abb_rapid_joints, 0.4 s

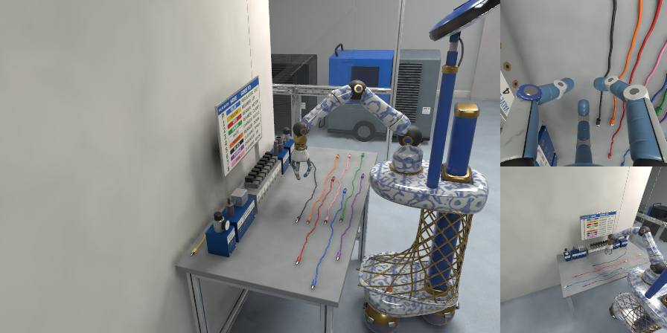R joints 6 46 37 89 -31 55 -110, 557 168 942, 1 2 -100, -86 51 0, 33, tips 0 -24 146, 22 12 146, -21 12 147. Torso joints 571. Base. Camera 53 1930 1928, 36 -82 -45, -93 -37 -7
MoveAbsJ [6.4,45.6,37.3,88.7,-31.1,55.3,-109.6], vmax, fine, tool0;
g_MoveTo 32.9;
Set_thumb [0.0,-24.2,146.3];
Set_index [21.6,12.3,146.5];
Set_middle [-21.1,12.1,146.7];
Set_torso [570.9];
Set_base [0.0,0.0,0.0];

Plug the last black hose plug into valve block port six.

MoveAbsJ [1.7,47.1,37.7,85.9,-31.9,58.3,-109.3], vmax, fine, tool0;
g_MoveTo 32.8;
Set_index [21.8,12.2,146.5];
Set_middle [-21.0,12.2,146.8];
Set_base [0.2,-0.1,0.0];
